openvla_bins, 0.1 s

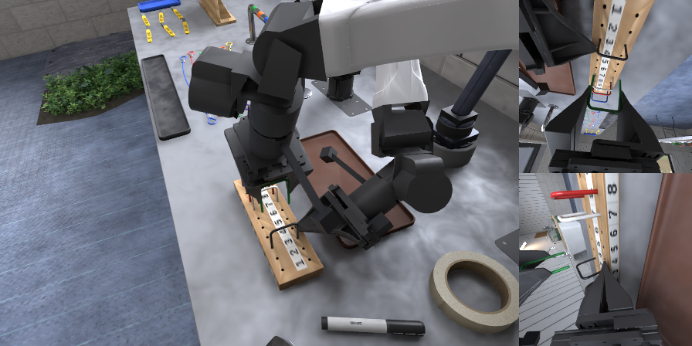R 71 88 564, -75 65 14, 49 40 77, 0. L 23 31 515, -6 40 91, -94 29 -19, 49. Camera 1340, -9 -71 -70

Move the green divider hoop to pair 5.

128 128 128 128 128 128 0 128 133 135 128 128 129 132
